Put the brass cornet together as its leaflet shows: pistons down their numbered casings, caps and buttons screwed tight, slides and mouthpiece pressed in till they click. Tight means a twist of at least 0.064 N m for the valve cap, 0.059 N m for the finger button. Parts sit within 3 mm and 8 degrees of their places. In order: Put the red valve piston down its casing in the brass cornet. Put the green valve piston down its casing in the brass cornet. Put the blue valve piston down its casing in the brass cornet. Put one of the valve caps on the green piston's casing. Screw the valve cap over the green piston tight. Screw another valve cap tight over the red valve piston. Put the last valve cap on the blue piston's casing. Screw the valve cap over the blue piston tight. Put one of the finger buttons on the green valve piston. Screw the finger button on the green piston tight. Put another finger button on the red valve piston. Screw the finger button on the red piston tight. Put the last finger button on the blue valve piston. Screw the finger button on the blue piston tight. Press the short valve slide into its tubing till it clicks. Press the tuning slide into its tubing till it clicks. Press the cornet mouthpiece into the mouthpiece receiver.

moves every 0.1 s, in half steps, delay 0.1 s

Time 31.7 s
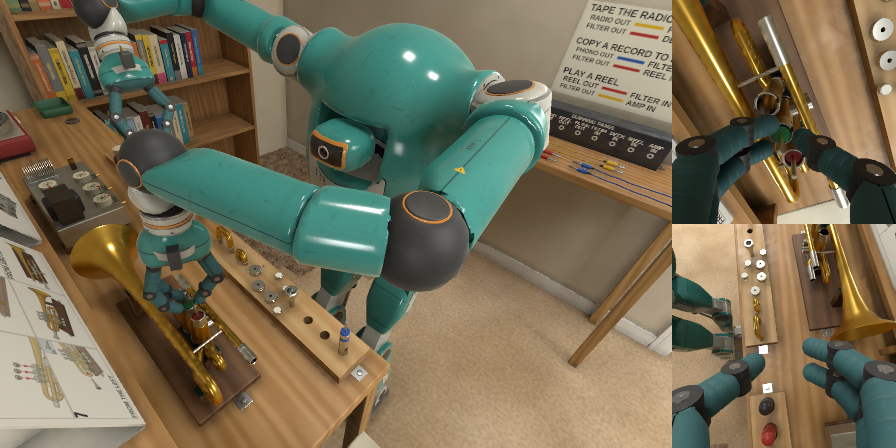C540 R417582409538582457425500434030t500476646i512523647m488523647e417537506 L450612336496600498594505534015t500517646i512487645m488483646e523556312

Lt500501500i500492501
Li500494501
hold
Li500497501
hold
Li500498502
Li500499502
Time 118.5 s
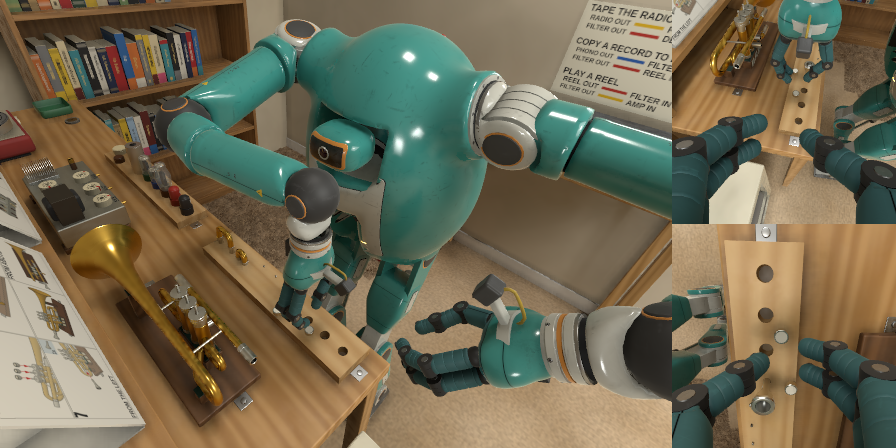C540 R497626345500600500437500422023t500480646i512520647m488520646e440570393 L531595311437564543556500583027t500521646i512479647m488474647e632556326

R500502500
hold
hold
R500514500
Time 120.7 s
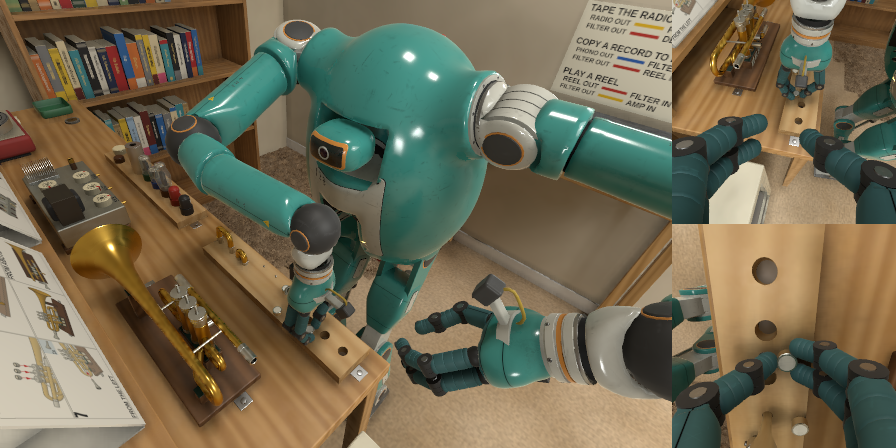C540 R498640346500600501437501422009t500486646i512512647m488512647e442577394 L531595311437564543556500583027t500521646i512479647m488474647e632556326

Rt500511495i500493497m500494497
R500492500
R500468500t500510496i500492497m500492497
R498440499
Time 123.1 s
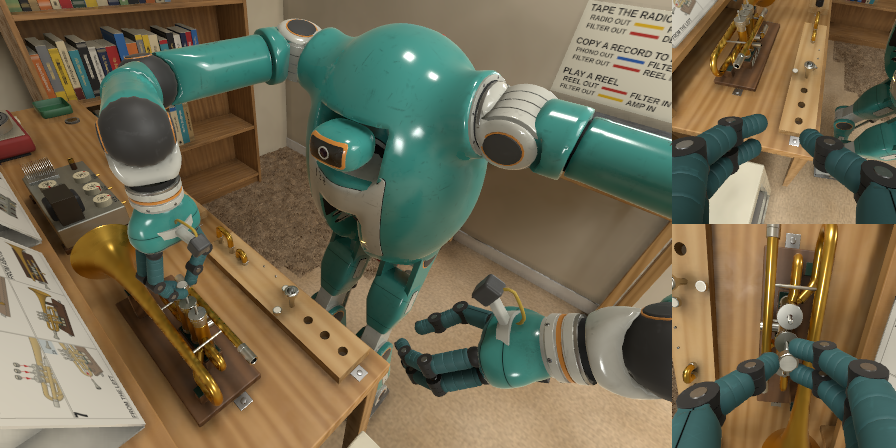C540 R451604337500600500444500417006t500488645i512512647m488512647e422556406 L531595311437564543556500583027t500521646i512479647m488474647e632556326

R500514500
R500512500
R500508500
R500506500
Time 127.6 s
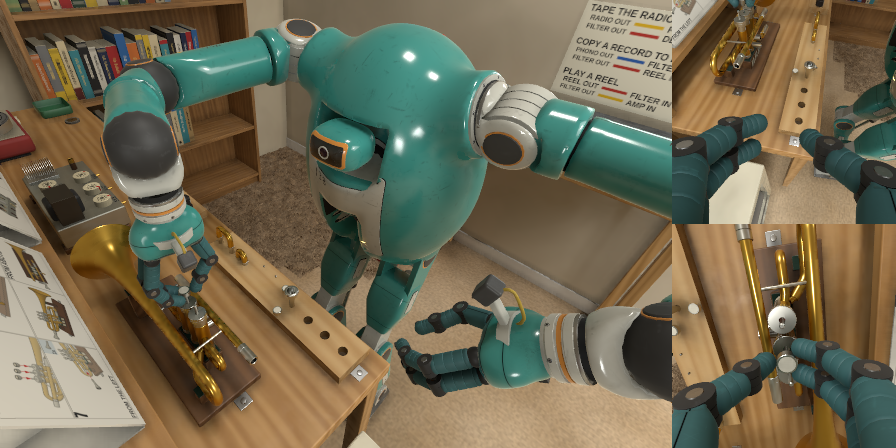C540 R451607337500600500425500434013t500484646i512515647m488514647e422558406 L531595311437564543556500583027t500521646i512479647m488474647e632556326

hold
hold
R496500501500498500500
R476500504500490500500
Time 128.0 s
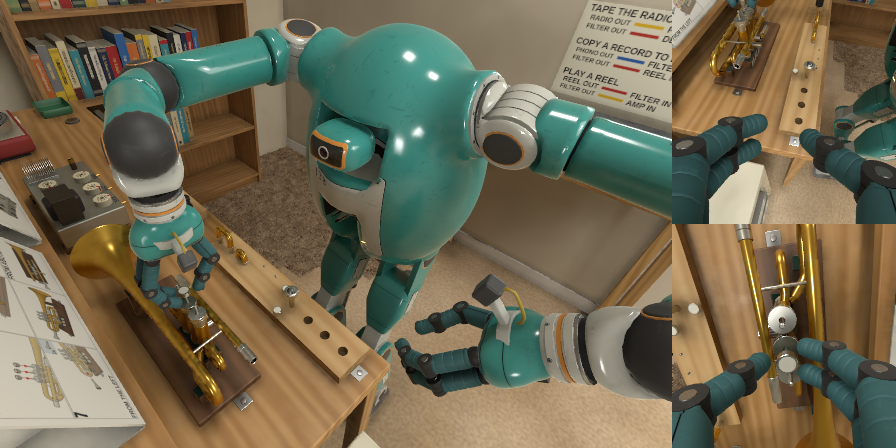C540 R451607337500600500425500433021t500480646i512519647m488519647e422558406 L531595311437564543556500583027t500521646i512479647m488474647e632556326

R463502501500484500500
R496502476
R541502457500496500500
R562500474e529492468
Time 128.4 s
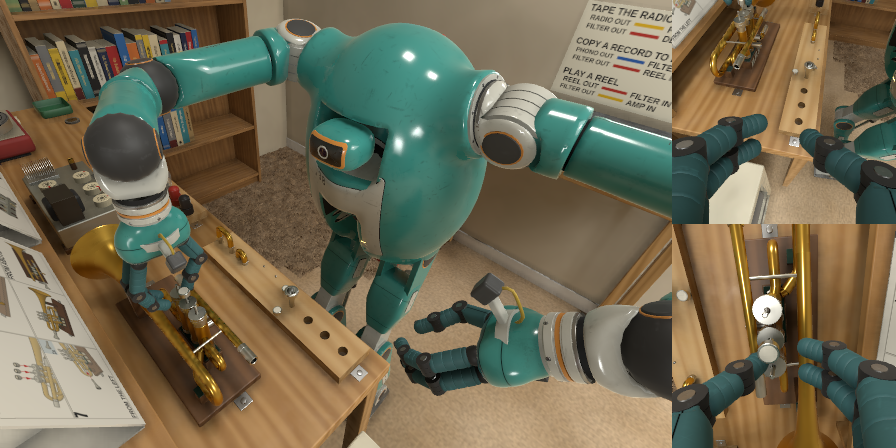C540 R449607335500600500431500428026t500476647i512519647m488519647e422558406 L531595312437564543556500583027t500521646i512479647m488474647e632556326

R546500511t500505498
R496500549t500501499
R450500562
R438502532m500494499
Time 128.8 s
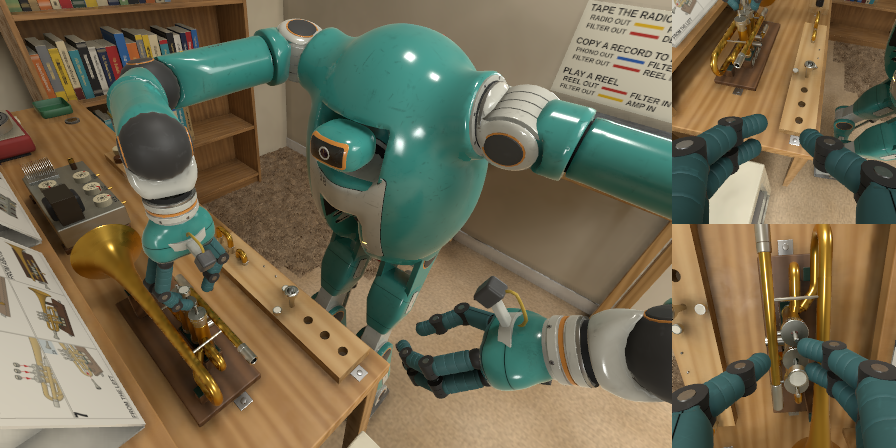C540 R452607340500600499431499427025t500480645i512523648m488522647e420558408 L531595311436564543556500583027t500521646i512479647m488474647e632556326

R457502486
R507500447
R547500441
R560500475t500501500
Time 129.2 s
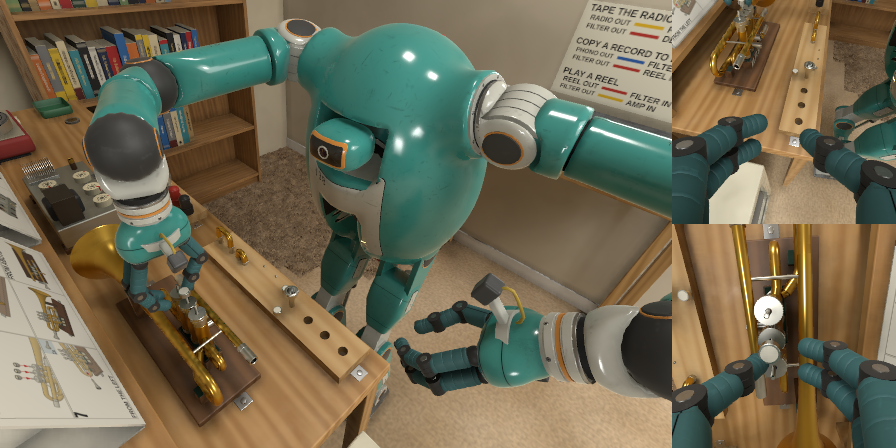C540 R449608335500600501431501428026t500476646i512519647m488519647e422558406 L531595311437564543556500583027t500521646i512479647m488474647e632556326

R543500516t500504499
R494500551
R449500560t500501500e449500558
R439502530m500493498
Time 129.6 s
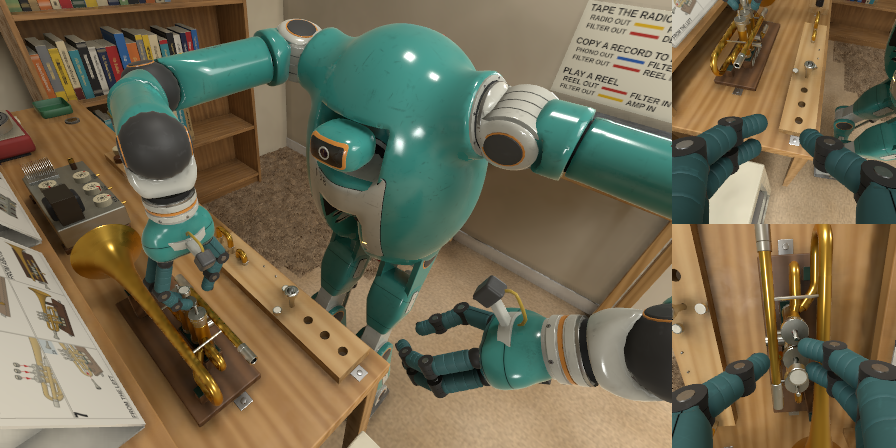C540 R453607339500600499431499428024t500480645i512519647m488523648e423558405 L531595311436564543556500583027t500521646i512479647m488474647e632556326

R457502486
R506500449
R547500441
R559500473
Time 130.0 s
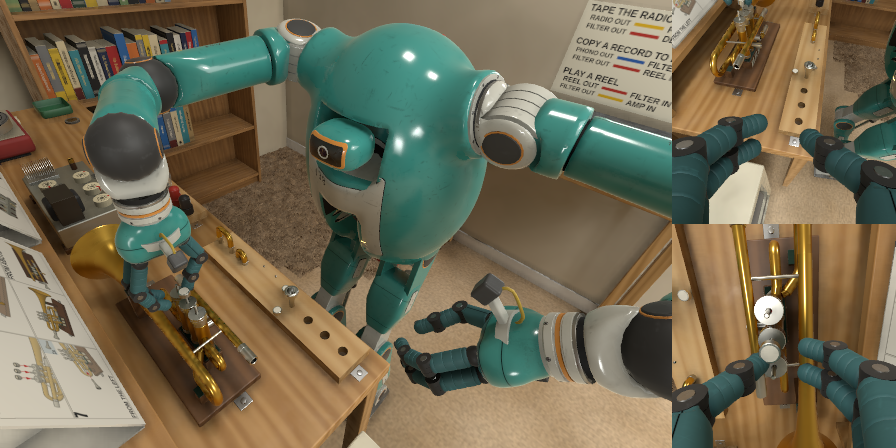C540 R449608335500600501431501428025t500476646i512519647m488518646e422558406 L531595311437564543556500583027t500521646i512479647m488474647e632556326

R543500514
R494500551
R450500562
R438502532
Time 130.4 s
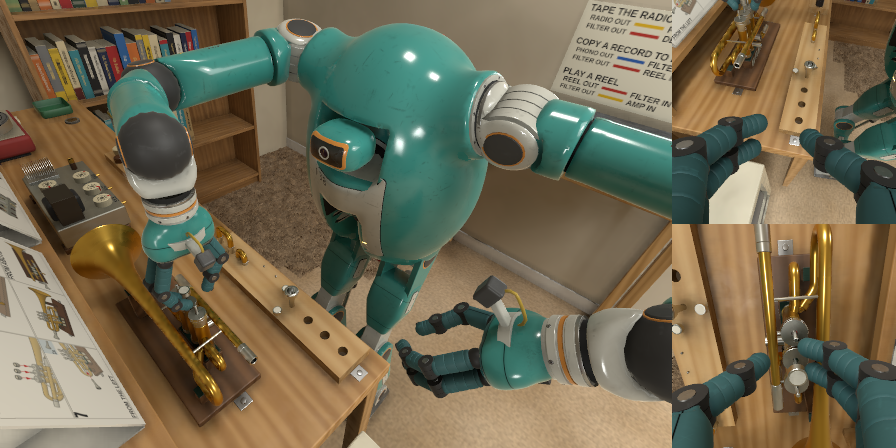C540 R453607339500600499431499428024t500480646i512519647m488523648e423558405 L531595311436564543556500583027t500521646i512479647m488474647e632556326

R457502486
R506498449
R547500441e548488445
R559500473e531492466
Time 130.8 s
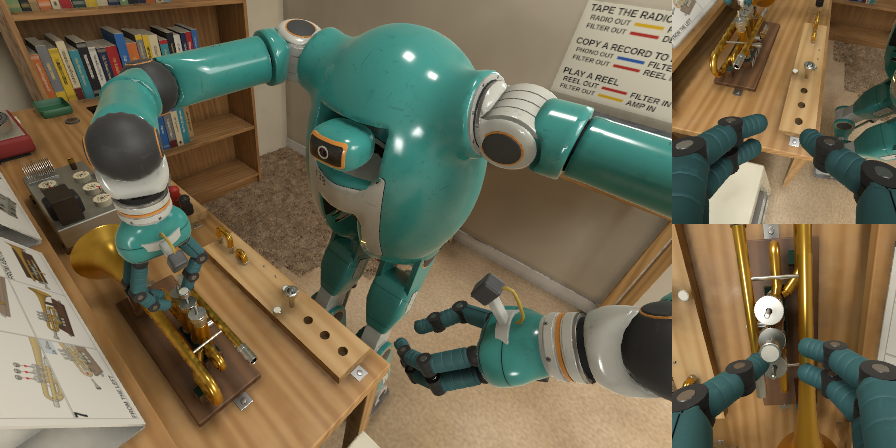C540 R449607335500600501431501428025t500476646i512519647m488518646e422558406 L531595311437564543556500583027t500521646i512479647m488474647e632556326

R543500514
R494500551
R450500562
R438502532
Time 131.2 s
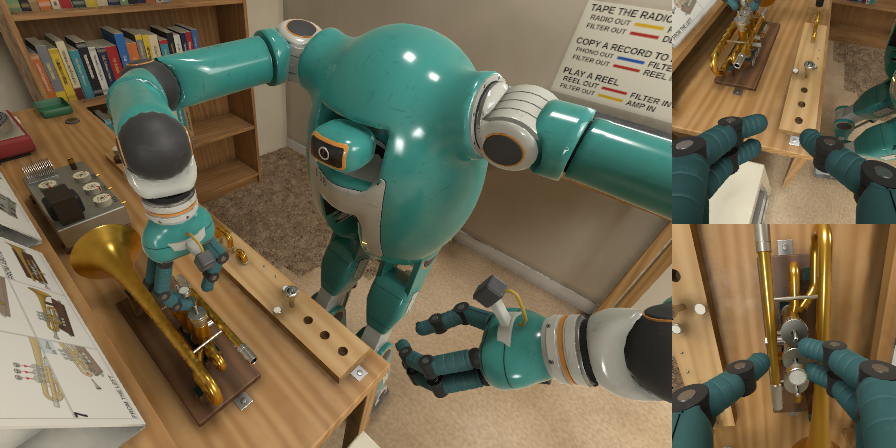C540 R453607339500600499431499428024t500480646i512519647m488523647e423558405 L531595311436564543556500583027t500521646i512479647m488474647e632556326

R457502486
R506500449
R547500441
R559500473
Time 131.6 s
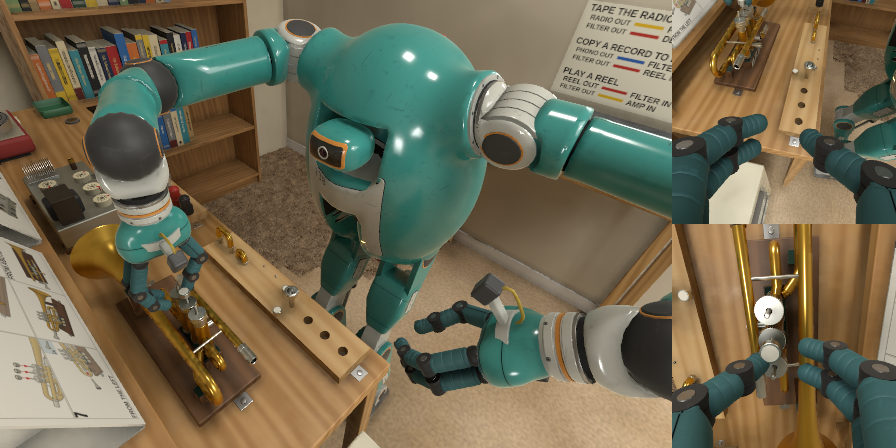C540 R449608335500600501431501428025t500476646i512519647m488518646e422558406 L531595311437564543556500583027t500521646i512479647m488474647e632556326

R543500514
R492502551e464502538
R450500562
R440502532
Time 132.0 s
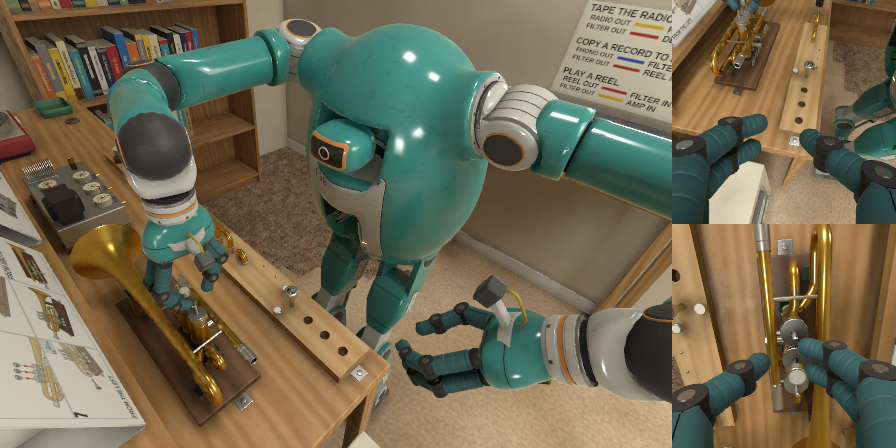C540 R452607340500600499431499427024t500480646i512523648m488521647e420558408 L531595311437564543556500583027t500521646i512479647m488474647e632556326

R457502486
R506498449i500497499
R547500441
R559500473i500499500
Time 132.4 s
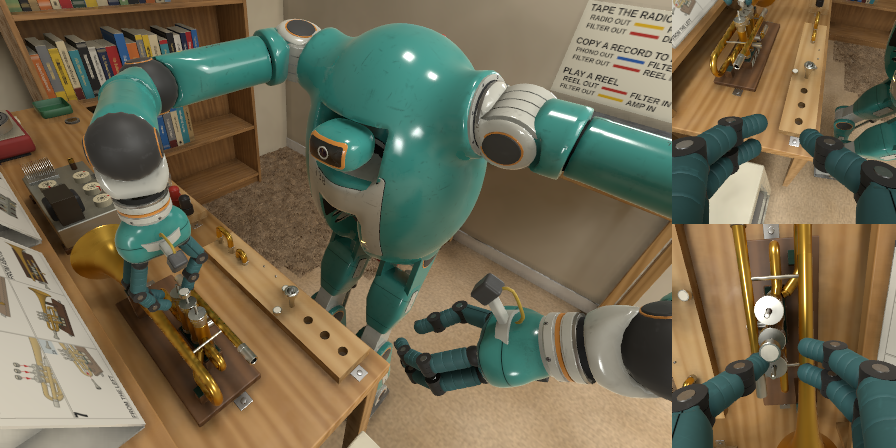C540 R449607335500600501431501428025t500476646i512519647m488518646e422558406 L531595311437564543556500583027t500521646i512479647m488474647e632556326

R543500514
R494500551
R450500562e449500558
R438502532
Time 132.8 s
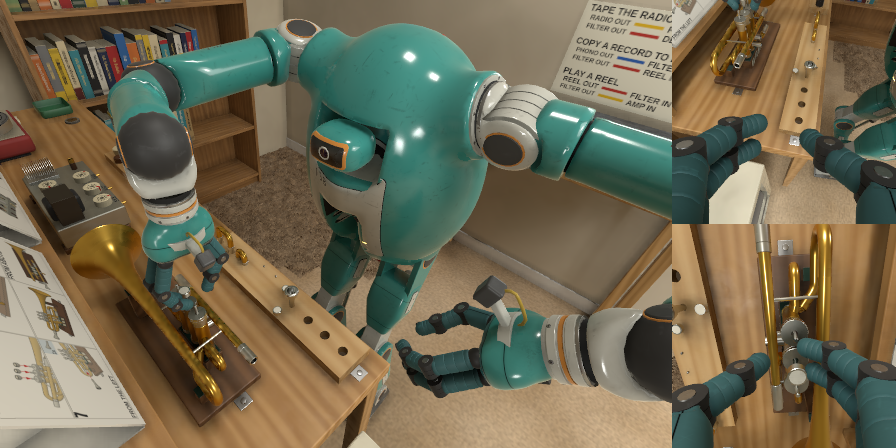C540 R453607339500600499431499428023t500480646i512519647m488523648e423559405 L531595311436564543556500583027t500521646i512479647m488474647e632556326

R455502486
R506500449
R547500441
R559500473
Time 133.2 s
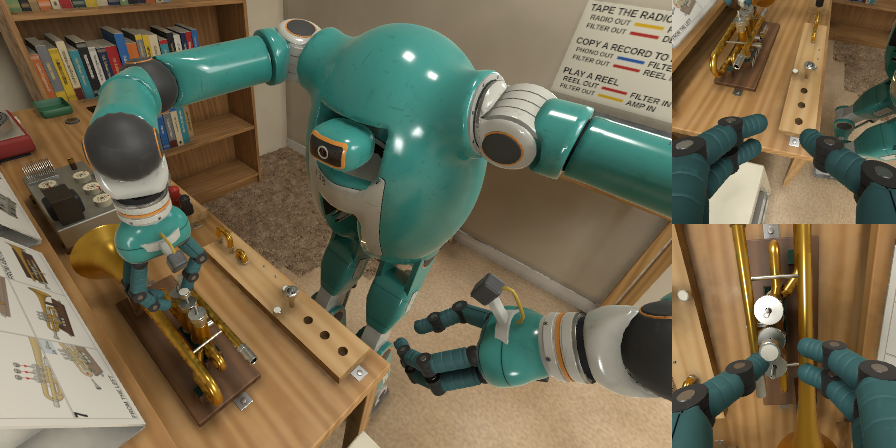C540 R449608335500600501431501428025t500476646i512519647m488518646e422558406 L531595311437564543556500583027t500521646i512479647m488474647e632556326

R543500514
R494500551
R450500562
R440502532
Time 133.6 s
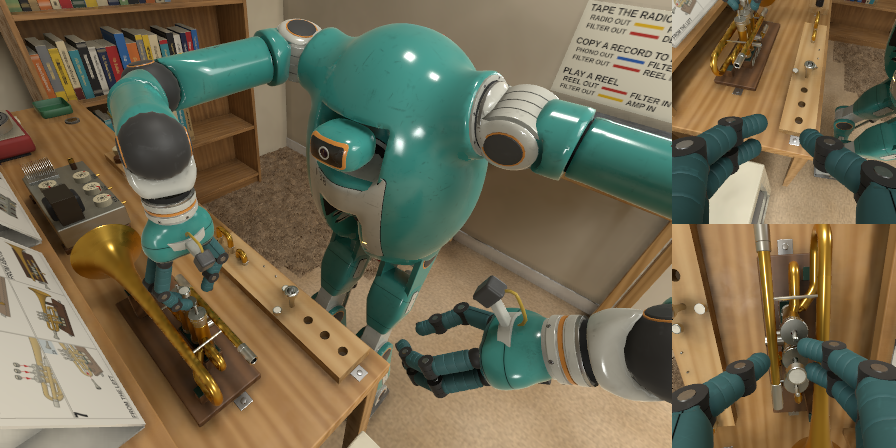C540 R453607339500600499431499428023t500480646i512519647m488523647e423558405 L531595311436564543556500583027t500521646i512479647m488474647e632556326

R455502486
R506498449
R547500441e550486444
R559500473
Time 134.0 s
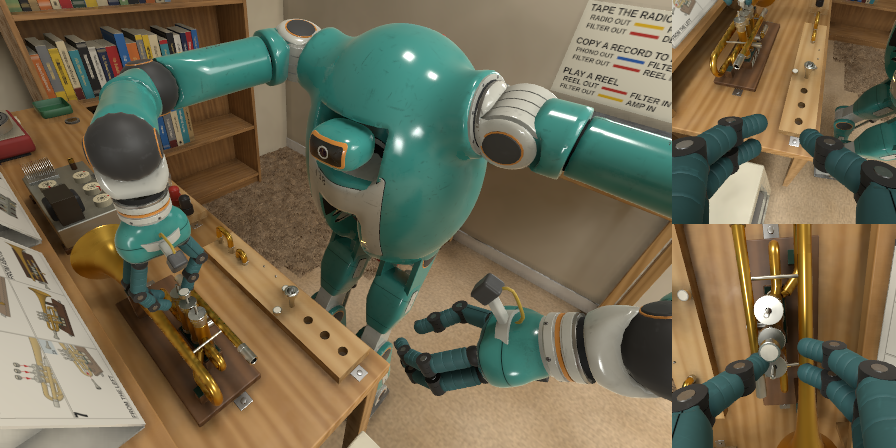C540 R449608335500600501431501428025t500476647i512519647m488518646e422559406 L531595311437564543556500583027t500521646i512479647m488474647e632556326

R543498514
R494502551
R454500561500498500500
R464502528502488500500
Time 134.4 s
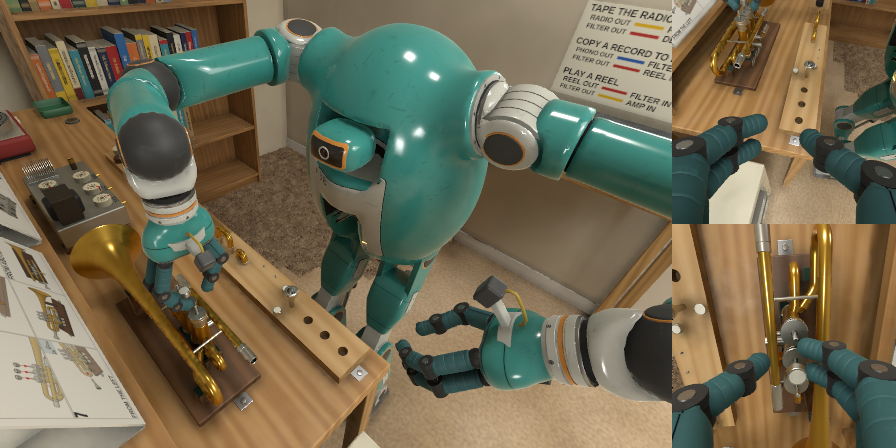C540 R453607339499600499431499427023t500480646i512519647m488523647e423558405 L531595311436564543556500583027t500521646i512479647m488474647e632556326

R494502485504476499500
R512500472502470500500i500494498
R507500486500470500500i500496499
R500500498500468500500i500499500
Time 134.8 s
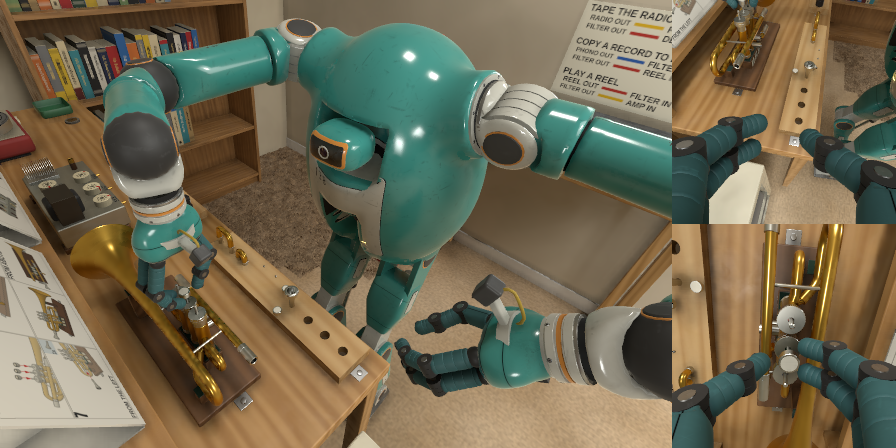C540 R452607337500600500447500415021t500480645i512518646m488518646e423558406 L531595311437564543556500583027t500521646i512479647m488474647e632556326

R497500503500470500500
R499500502500482500500
R500500500
hold
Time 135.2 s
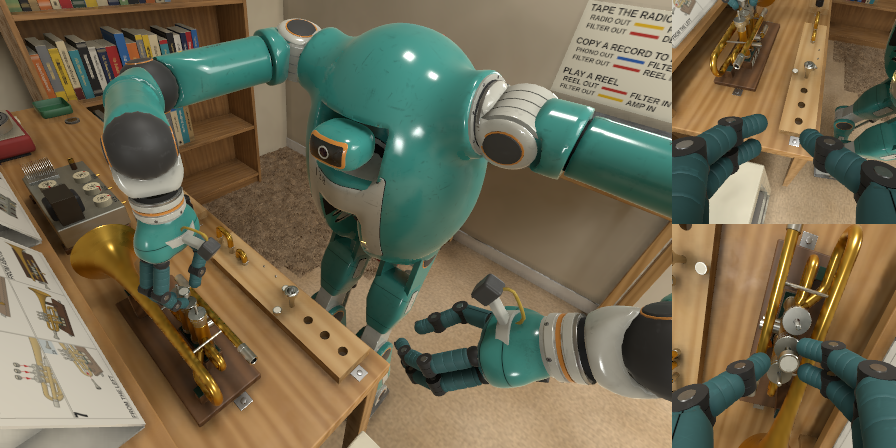C540 R451607338500600500460500408021t500480645i512518647m488518646e422558406 L531595311437564543556500583027t500521646i512479647m488474647e632556326

hold
Rt500504500i500496500m500496500
Rt500505500i500495500
Rt500505500i500495500m500496500
Rt500505500i500495500m500495500
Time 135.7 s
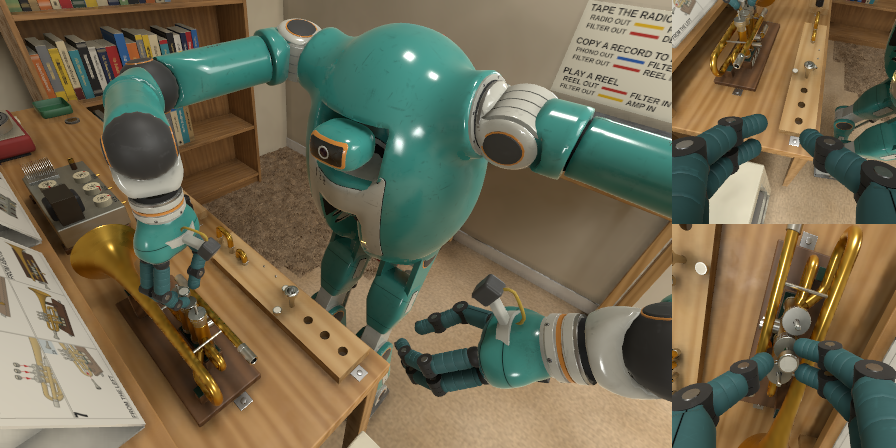C540 R451607338500600500460500408014t500484645i512515647m488515646e422558406 L531595311437564543556500583027t500521646i512479647m488474647e632556326

Rt500505500i500495500
Rt500505500i500495500m500495500
Rt500503499i500497499m500498499
Rt500508496i500493497m500494497
Rt500514493i500489495m500490495
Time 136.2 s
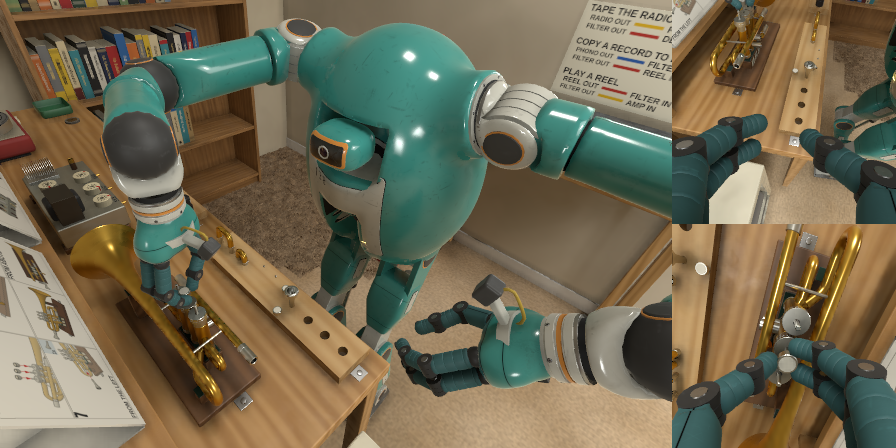C540 R451607338500600500460500408008t500487646i512512647m488513647e422558406 L531595311437564543556500583027t500521646i512479647m488474647e632556326

Rt500515492i500488494m500489495
R500500500500502500500t500515493i500488495m500488496
R500498500500516500500
R502500500500530500500
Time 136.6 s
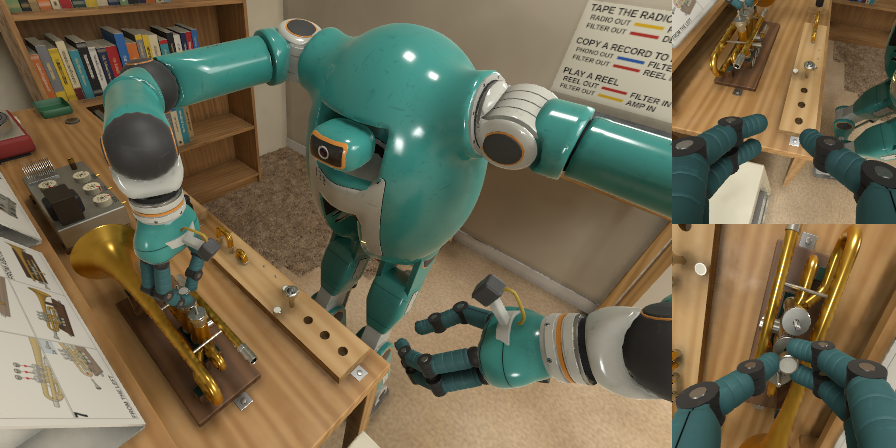C540 R451607337500600500456500410005t500489645i512511646m488512646e422558406 L531595311437564543556500583027t500521646i512479647m488474647e632556326

R502500500500536500500
R502500500500536500500
R502500500500538500500
R500500500500538500500e498496500
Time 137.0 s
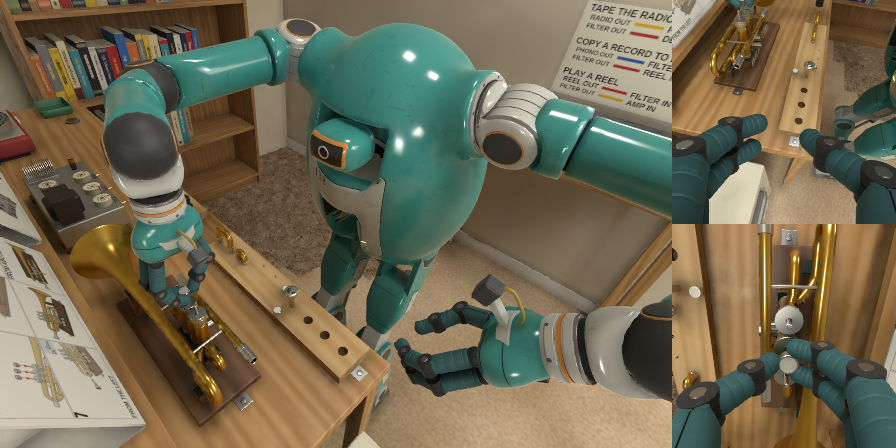C540 R452607337500600500436500423005t500489645i512510646m488512646e423559406 L531595311437564543556500583027t500521646i512479647m488474647e632556326

R500500500500538500500
R500500500500536500500
R500500500500536500500
R500500500500536500500i500491496m500487494
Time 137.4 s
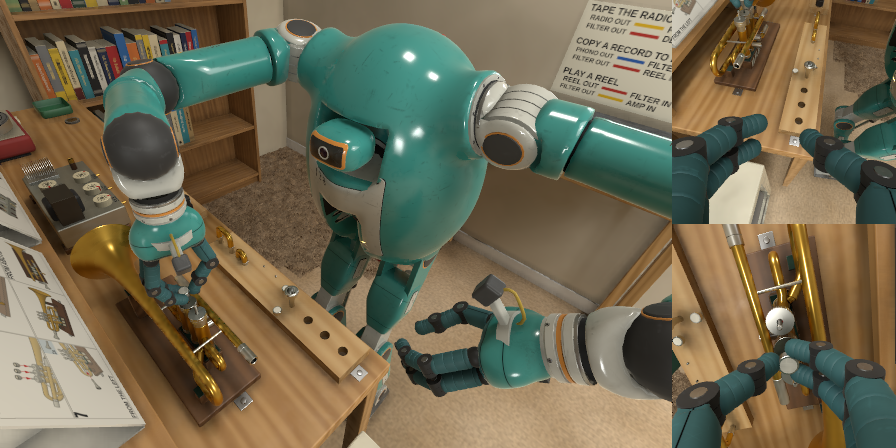C540 R452607337500600500417500444005t500489645i512509646m488512647e423558406 L531595311437564543556500583027t500521646i512479647m488474647e632556326

R500500500500522500500
R500500500500508500500
hold
hold
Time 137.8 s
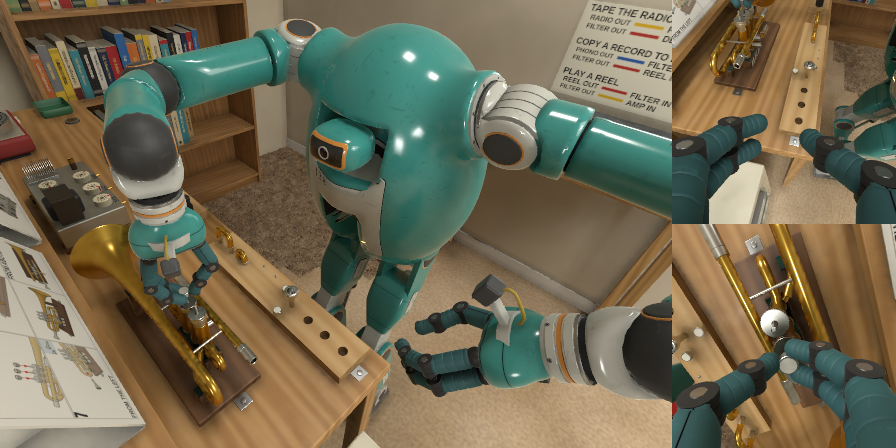C540 R452607337500600500410500455004t500489645i512509646m488512646e423559406 L531595311437564543556500583027t500521646i512479647m488474647e632556326

Rt500507497i500496498m500493497
R500496500t500501500i500499500m500499500
R500482500t500498500i500502500m500501500
R503466503t500497500i500503500m500502500
R519464520498502500500t500496499i500504499m500503499
R543476539500504500500t500494500i500508500m500506500e490486511
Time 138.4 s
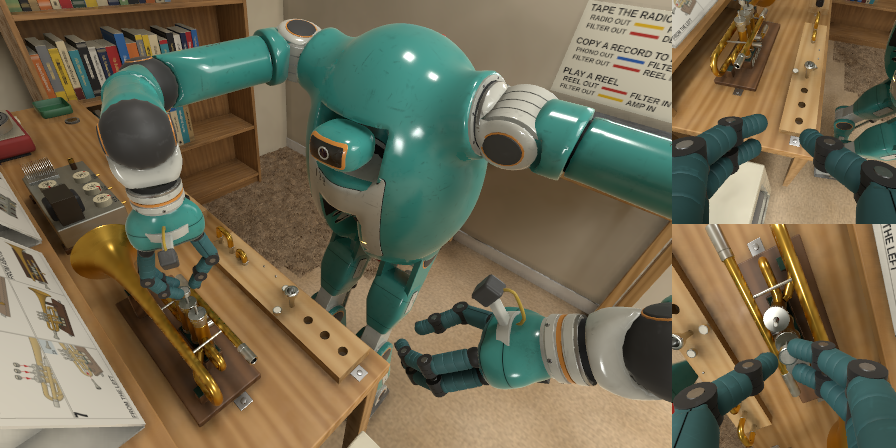C540 R452603338500600500410500456009t500486645i512511646m488514647e423557405 L531595311437564543556500583027t500521646i512479647m488474647e632556326

R561494555500508500500t500494500m500505500e487478516
R574506564500508500500e487484514 L500500500
R577522569500508500500
R573538568502508500500
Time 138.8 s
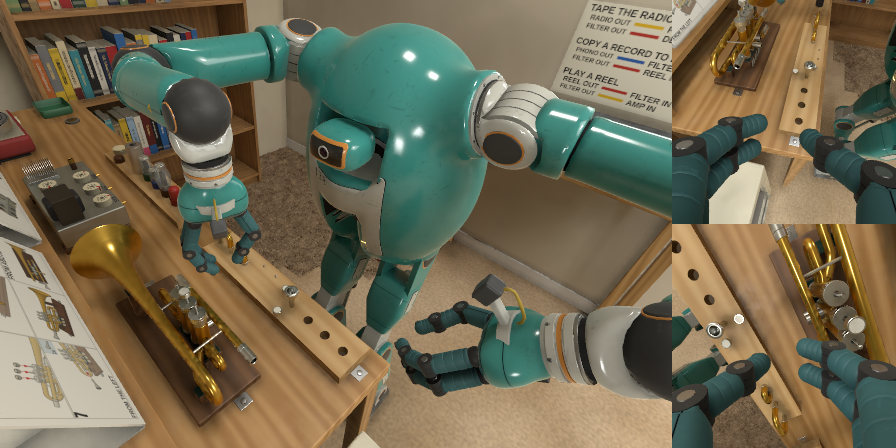C540 R466602350500600499408499460021t500480645i512518646m488519647e420553409 L531595311437564543556500583027t500521646i512479647m488474647e632556326

R565552562502506500500i500501500
R557570556
R549578546
R538580538500500500500
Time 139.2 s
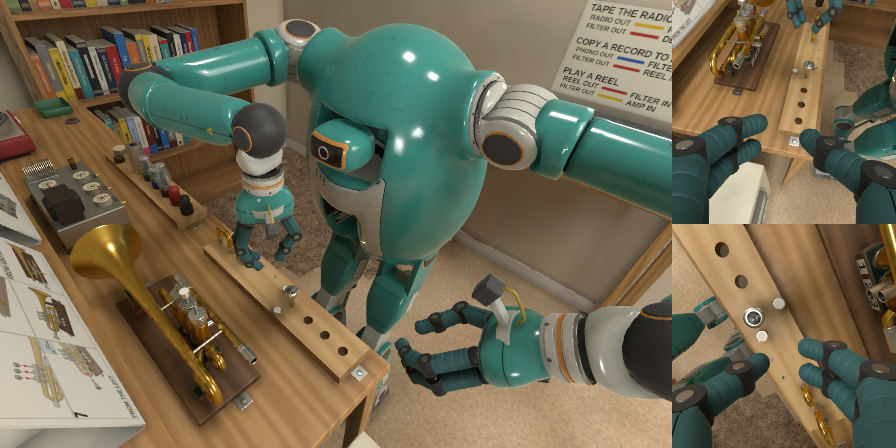C540 R479615364500600500407500463022t500480645i512519646m488520647e420561409 L531595311437564543556500583027t500521646i512479647m488474647e632556326

R528566528
R519550520
R509528510
hold
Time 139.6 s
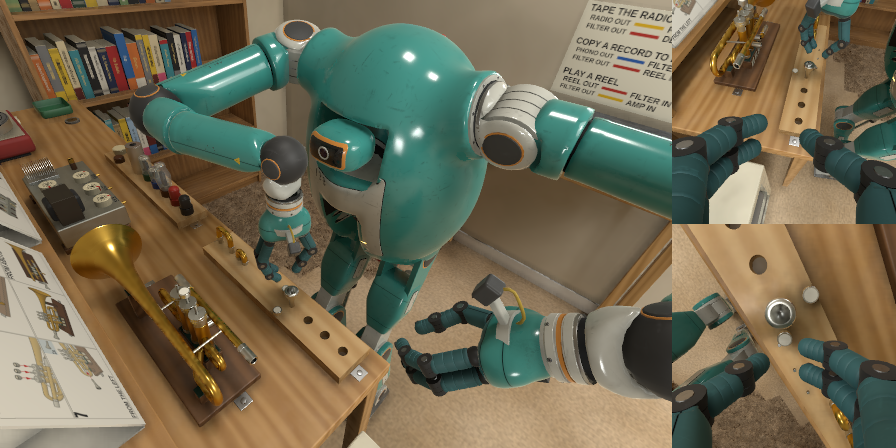C540 R485628369500600500407500464022t500480645i512519646m488520647e422571409 L531595311437564543556500583027t500521646i512479647m488474647e632556326

R500500500
hold
R500502500
R500518498
R500536498
R500544498502500500500
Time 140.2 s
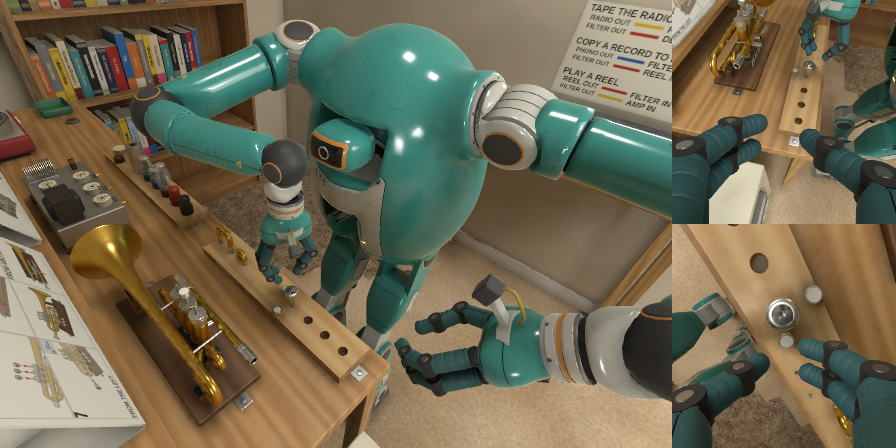C540 R485629369500600500407500464022t500480645i512519646m488520647e422572409 L531595311437564543556500583027t500521646i512479647m488474647e632556326

R500542500
R500534500
R500522500
R500512500
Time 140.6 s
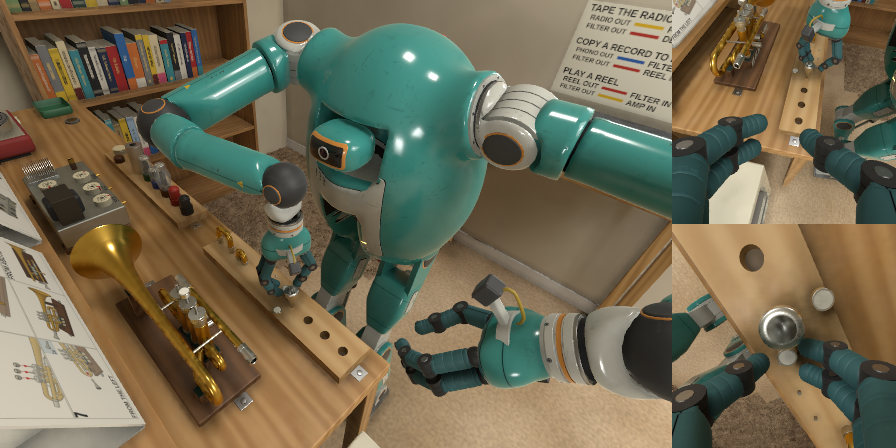C540 R485638369500600501407500464022t500480645i512519646m488520647e423577410 L531595311437564543556500583027t500521646i512479647m488474647e632556326

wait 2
R500500500
Rt500503500i500496500m500496500
Rt500504500i500495500m500495500
Rm500495500
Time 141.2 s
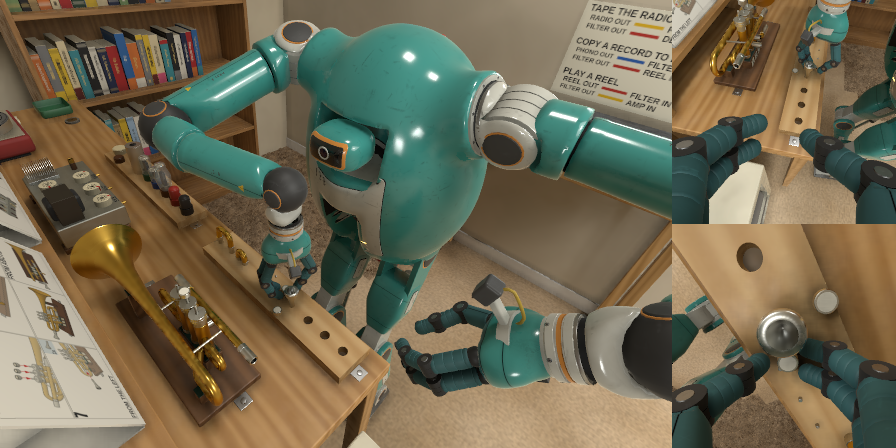C540 R485640369500600501407500464018t500482645i512517646m488517647e423578411 L531595311437564543556500583027t500521646i512479647m488474647e632556326

Rt500504500i500495500m500495500
Rt500504500i500495500m500495500
Rt500504500i500495500m500495500
Rt500504500i500495500m500495500
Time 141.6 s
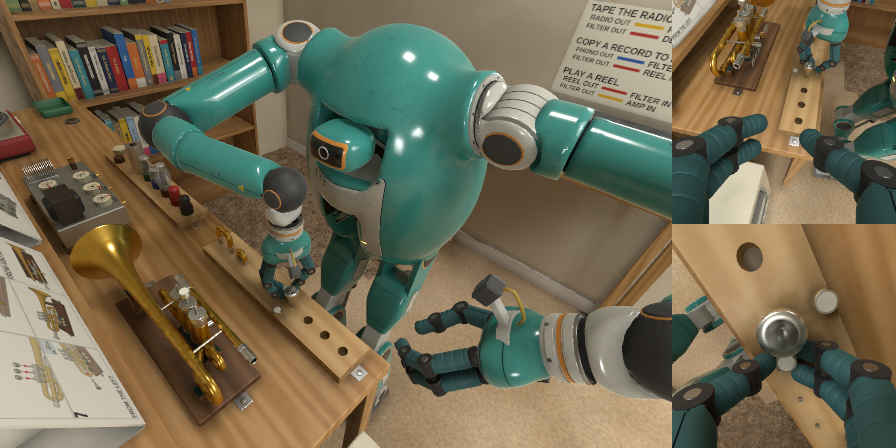C540 R485640369500600501407500464010t500485645i512513647m488513647e423578411 L531595311437564543556500583027t500521646i512479647m488474647e632556326

Rt500501499i500499499m500498499
Rt500504498i500497498m500496498
Rt500508496i500494497m500494497
R500496500t500510496i500493497m500493497
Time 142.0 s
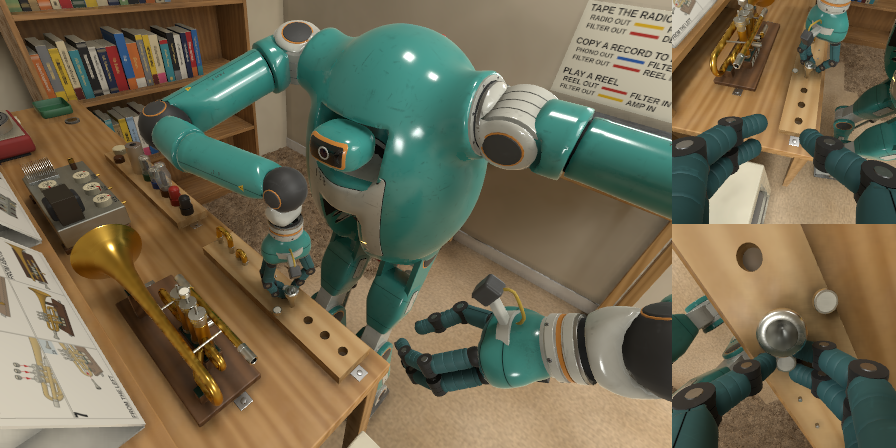C540 R485639369500600501407500464008t500486645i512511646m488511647e423578411 L531595311437564543556500583027t500521646i512479647m488474647e632556326

R500478500e495480497
R500454498t500508497
R499430494498500499500
R496416491500498498500
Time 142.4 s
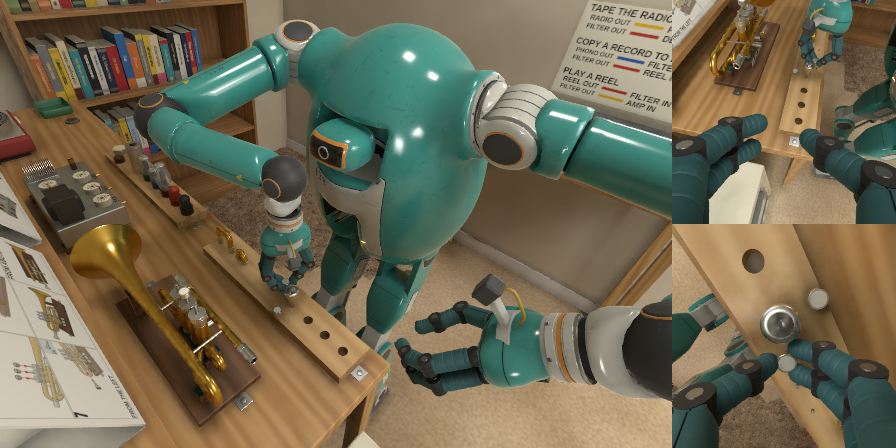C540 R485633369500600500407500464007t500487644i512511646m488511646e422574410 L531595311437564543556500583027t500521646i512479647m488474647e632556326

R485418483500490500500
R479432472500480500500
R475446465500472500500
R472456462502466500500
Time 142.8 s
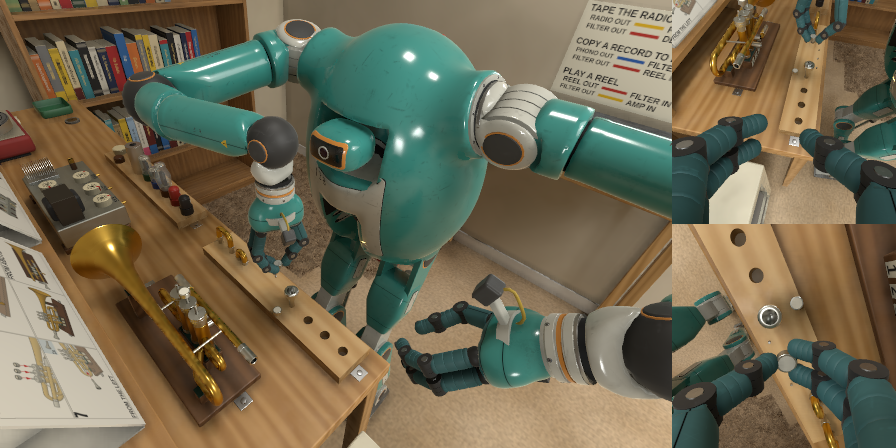C540 R482617364501600499411500454007t500487644i512511646m488511646e421565409 L531595311437564543556500583027t500521646i512479647m488474647e632556326

R466462457500464500500
R464464453500464500500
R464466455500464500500
R466472455500464500500
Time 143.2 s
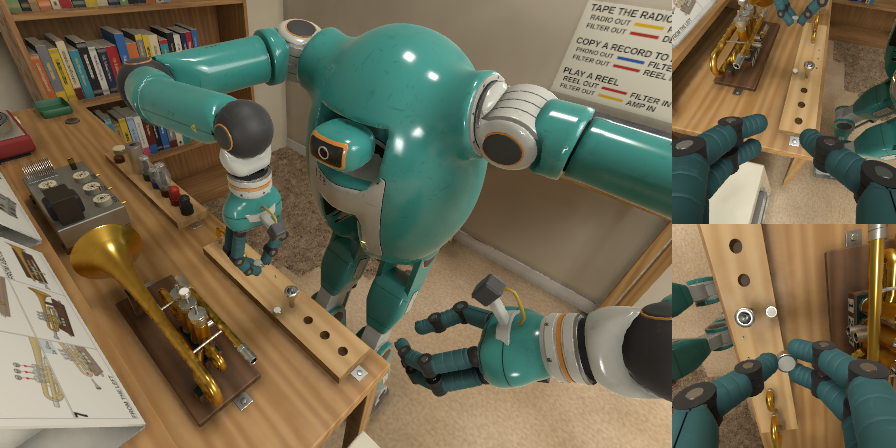C540 R474608355501600500426501432007t500487644i512511646m488511646e421558407 L531595311437564543556500583027t500521646i512479647m488474647e632556326

R463476452500468500500
R458480449500474500500
R450486440499484502500
R447492435
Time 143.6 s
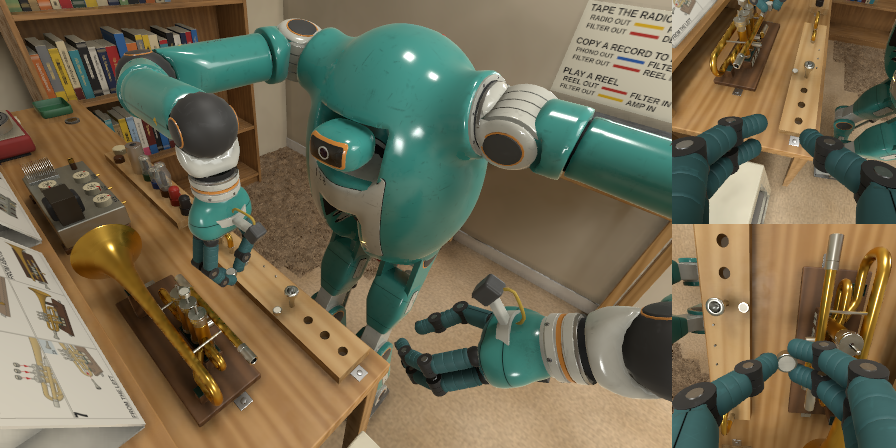C540 R466603344501600500443501418007t500487644i512511646m488511646e423555405 L531595311437564543556500583027t500521646i512479647m488474647e632556326

R453500444
R465502457
R480502478
hold
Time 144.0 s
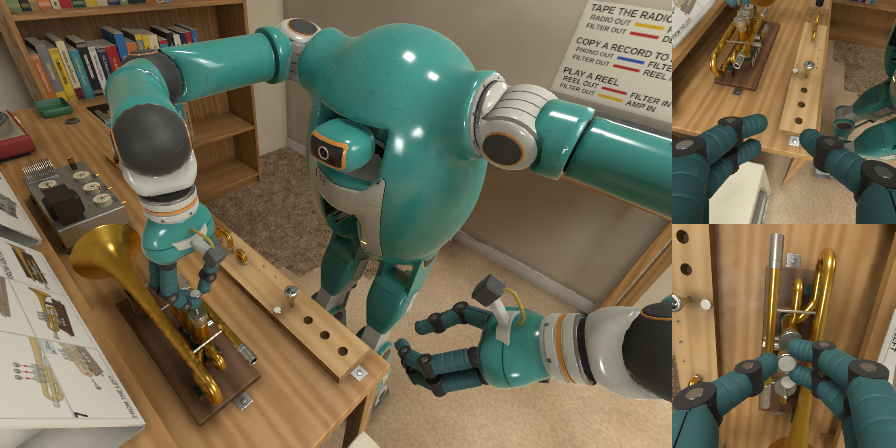C540 R457603333500600500443500418007t500487644i512511646m488511646e427553401 L531595311437564543556500583027t500521646i512479647m488474647e632556326

hold
hold
R498504499
R498506499
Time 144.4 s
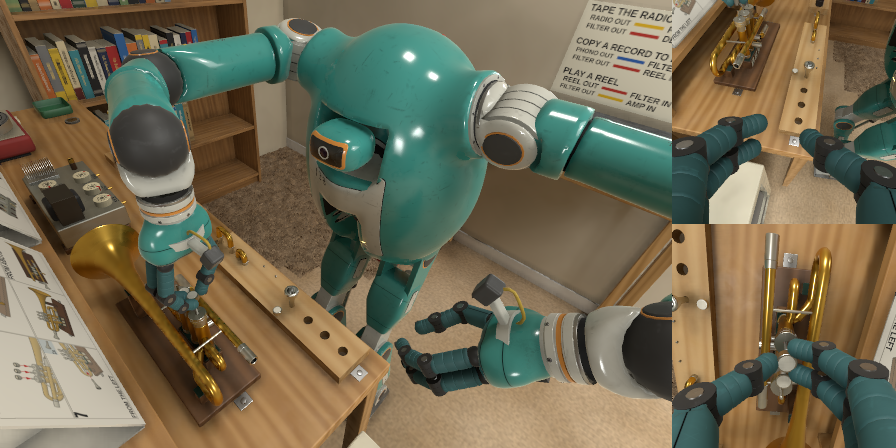C540 R457603332500600500443500418007t500487644i512511646m488511646e427553401 L531595311437564543556500583027t500521646i512479647m488474647e632556326

R500510498
R500512500
R500512500
R500508500
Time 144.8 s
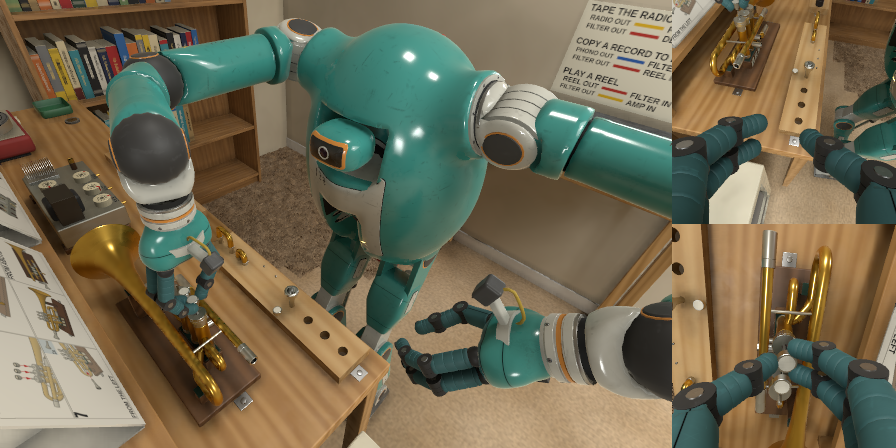C540 R456606332500600500443500418007t500487644i512511646m488511646e427554401 L531595311437564543556500583027t500521646i512479647m488474647e632556326

R500506500
R500506500500502498500
R500506500500514500500e500496500
R500506500500526500500
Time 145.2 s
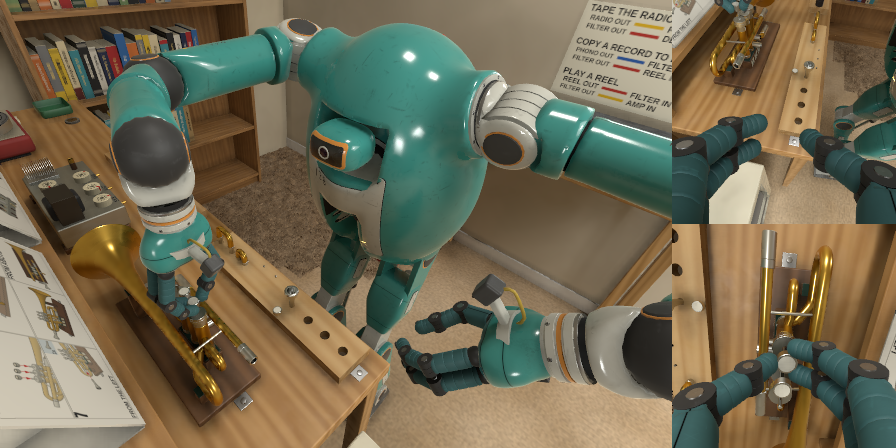C540 R456606332500600499442500419006t500487644i512511646m488511646e427555401 L531595311437564543556500583027t500521646i512479647m488474647e632556326

R500504500500532500500
R500504500500532500500
R500504500500520500500
hold
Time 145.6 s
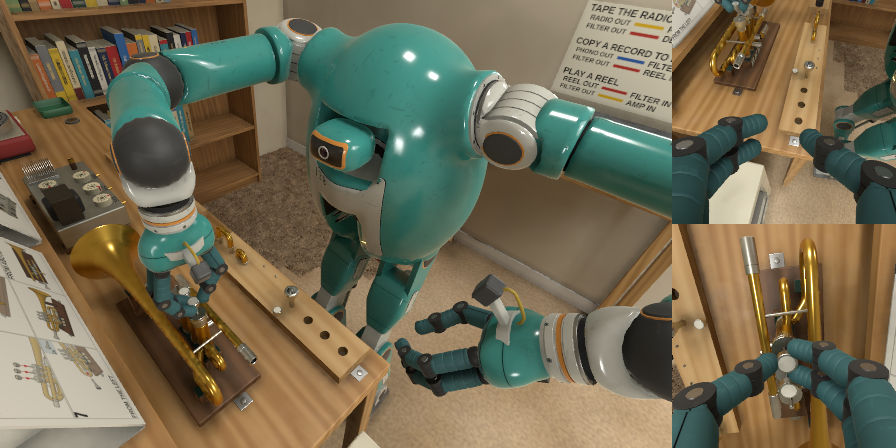C540 R457606332500600499426499433006t500487644i512511646m488510646e427554401 L531595311437564543556500583027t500521646i512479647m488474647e632556326

hold
R500500500502488500500
R498496500502474500500
R500488500500468500500
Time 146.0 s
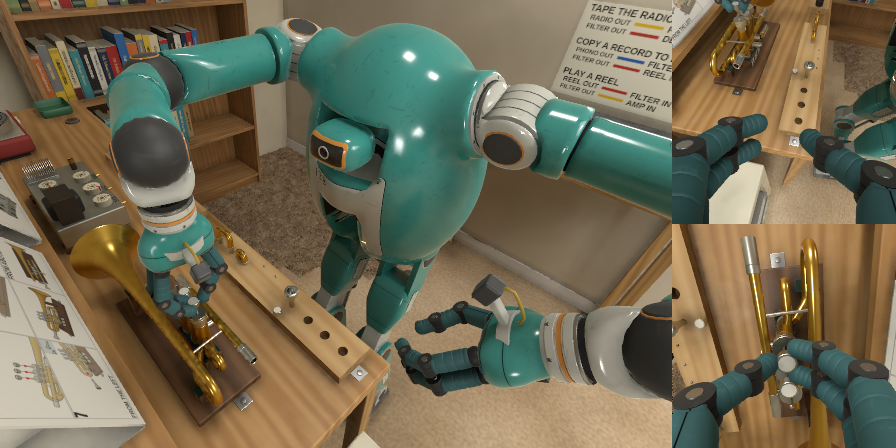C540 R457606332500600500430500429006t500487644i512511646m488510646e427554401 L531595311437564543556500583027t500521646i512479647m488474647e632556326

R500482500500468500500
R500486500500480500500
hold
hold
